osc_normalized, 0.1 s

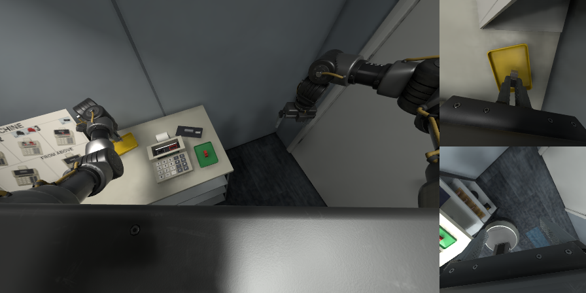R 560 -310 991, 0 0 -100, 0 -100 0, 110. L 551 526 879, 0 0 -100, 98 21 0, 11. Camera 115 1 1603, 48 0 -88, 1 -100 0

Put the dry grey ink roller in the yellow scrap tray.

[0.000, 0.000, 0.000, 0.000, 0.000, 0.000, -1.00, 0.000, -0.003, -0.064, 0.000, -0.007, 0.007, 1.00]
